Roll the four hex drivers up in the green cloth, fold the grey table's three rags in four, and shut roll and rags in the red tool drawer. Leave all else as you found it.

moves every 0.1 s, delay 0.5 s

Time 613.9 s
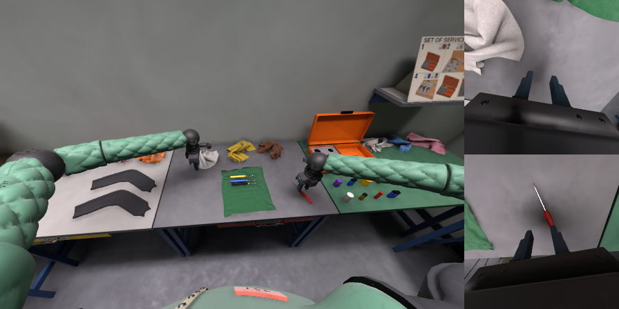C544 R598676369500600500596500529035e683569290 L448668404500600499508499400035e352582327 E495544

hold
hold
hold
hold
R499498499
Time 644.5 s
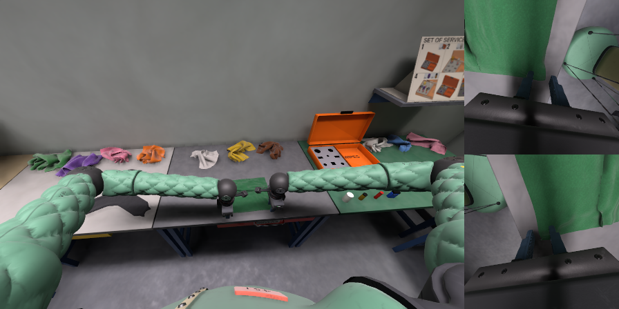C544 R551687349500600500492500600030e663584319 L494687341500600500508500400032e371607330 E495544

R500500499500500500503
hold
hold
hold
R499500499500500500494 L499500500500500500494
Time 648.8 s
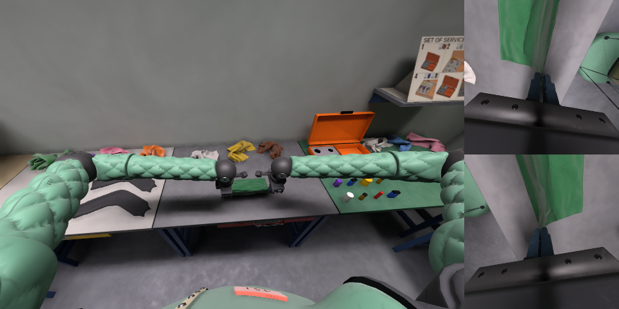C544 R549666366499599514492486599002e665574320 L492663359499599514508514401007e369592336 E495544

R497494515495500499500 L498493517495500500500e506492507
R498494515494500500500 L498494517494500499500
R498494515494500500500e488495515 L498495518494500499500
R498495515494500499500e487498515 L498495518494500499500
R498496514495500499500e487500514 L498495516495500500500
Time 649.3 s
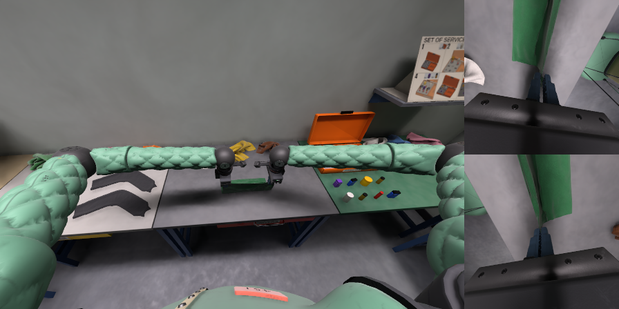C544 R549662373499600508492492599002e662572324 L492658368499600507508507401007e369588338 E495544

R498497512495500499500 L498496514495500500500
R499497508 L498498509
R499498505498500500500 L498499506498500499500
hold
R499498500
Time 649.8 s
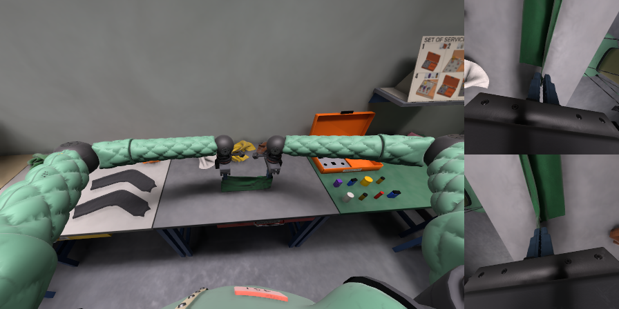C544 R548660381500600497492503600002e657571329 L491656377500600497508496400007e372585340 E495544

hold
hold
hold
hold
R499499499499500500500 L499499500
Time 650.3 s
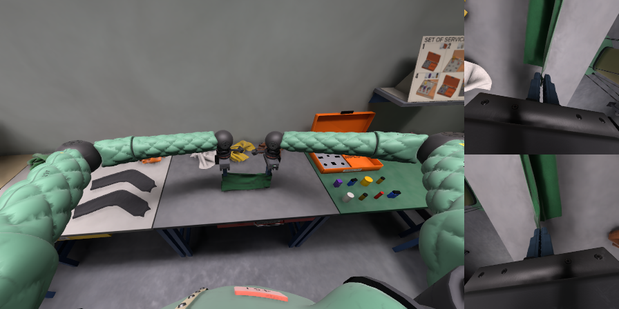C544 R548660384500600493492507599002e656571331 L491656380501600493508493401007e372585340 E495544

R499500501 L499500502499500500500
R499501503498500499500 L499502504498500500500
R498502505497500499500 L499503506497500500500
R498503506496500499500 L498505509496500500500
R499504508496500500500 L498506511496500500500
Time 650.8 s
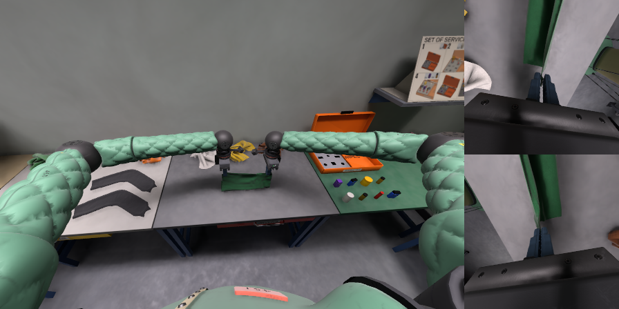C544 R548660384500600493492507599002e656571331 L491656380501600493508493401007e372585340 E495544

R499505508496500500500 L498506510496500499500
R499505508496500500500 L499505510496500499500
R498505507496500499500 L498506510496500500500
R498505507496500499500 L498507510496500500500
R498506508495500499500 L498507509495500499500
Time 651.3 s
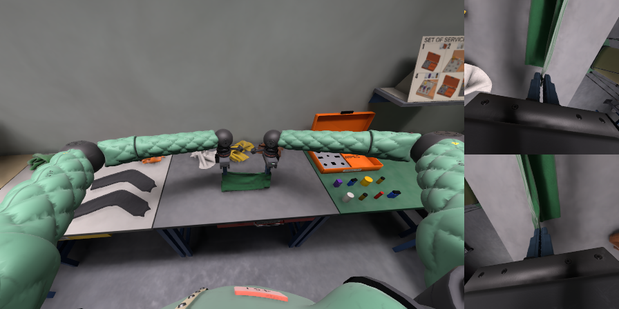C544 R548662388501599487492513599002e653572334 L490659384501599487508487401007e375587341 E495544

R498505508495500500500 L498507509495500499500
R499506507495500500500 L499508509495500500500
R499506507495500499500 L499508509495500500500
R498507507495500499500 L499508509496500500500
R498507508495500499500e482506513 L498508509496500499500
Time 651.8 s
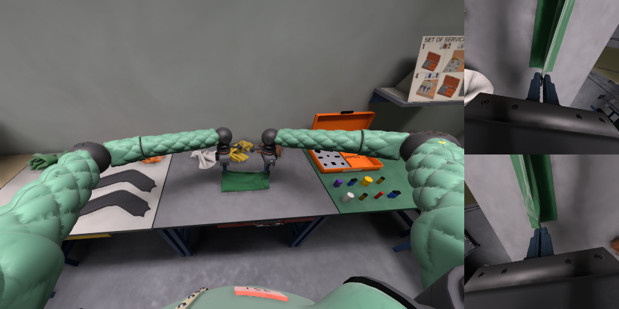C544 R547666392502598480492520598002e648574337 L490663390502598479508479403007e378589342 E495544

R499507508495500500500e483506512 L498508508495500499500
R498506508495500499500 L498508508495500499500
R499508507495500499500 L498509508495500500500
R499508506496500499500 L498509507495500500500
R499508506496500500500 L499510506496500500500e519506506
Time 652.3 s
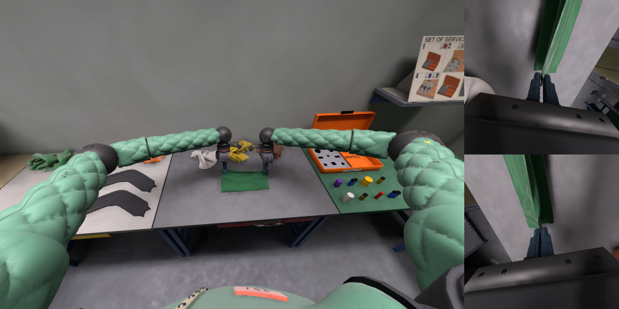C544 R547670396502595470492530595002e643576341 L490668395502596470508470405007e383592343 E495544

R499507506496500500500 L499510506496500499500e518506505
R499507506496500499500 L499510507496500499500
R498508506496500499500 L498511506496500500500
R498509506496500499500 L499511505497500500500
R499510505496500500500 L499511505497500500500
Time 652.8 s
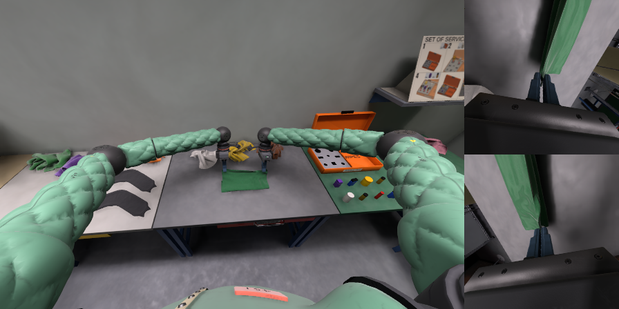C544 R547674400503593462492538592002e637579345 L489673399503592462508462408007e389595344 E495544

R499510504497500500500 L499512504497500500500
R500510503498500500500 L499512503498500500500
R499510502 L499511502499500500500
R499509501 L498509501
R499507501 L498507500
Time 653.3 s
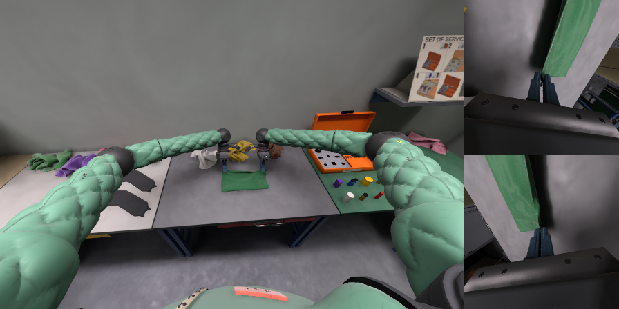C544 R546680404503589455493545589002e631583348 L489679403504589455507455411007e394598345 E495544

R499504500 L499504500
hold
hold
hold
hold
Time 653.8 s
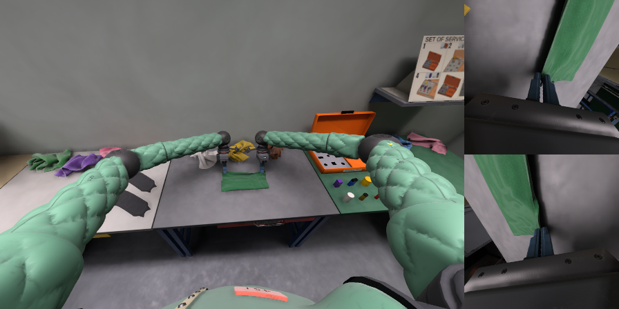C544 R546685405503589454493547588002e628586348 L489685404504588453507453412007e398601345 E495544

hold
R499498500 L499499500
R499498501
R499498502 L499498501
R499498504 L499498503
R499498505e486502508 L499498505
R499498506 L499498505
